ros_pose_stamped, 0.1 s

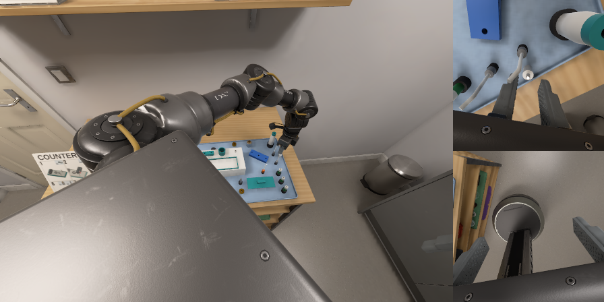R 408 -206 393, 0 0 -100, 0 -100 0, 110. L 627 270 64, 0 0 -100, 98 21 0, 27. Base. Head 52 54. Camera 96 58 733, 37 46 -81, 78 -62 0
right_pose: {position: {x: 0.4080, y: -0.2060, z: 0.3927}, orientation: {x: 1.000, y: -0.001, z: 0.000, w: 0.000}}
right_gripper: {position: 0.1100}
left_pose: {position: {x: 0.6272, y: 0.2698, z: 0.0640}, orientation: {x: 0.627, y: 0.779, z: 0.001, w: 0.000}}
left_gripper: {position: 0.0270}
base: {forward: 0.0000, left: 0.0000, turn_left: 0.000}
head: {pan: 0.899, tilt: 0.940}

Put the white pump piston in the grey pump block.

right_pose: {position: {x: 0.4081, y: -0.2062, z: 0.3926}, orientation: {x: 1.000, y: -0.001, z: 0.000, w: 0.000}}
left_pose: {position: {x: 0.6271, y: 0.2694, z: 0.0423}, orientation: {x: 0.627, y: 0.779, z: 0.000, w: 0.000}}
base: {forward: 0.0001, left: 0.0000, turn_left: 0.000}
head: {pan: 0.898, tilt: 0.940}
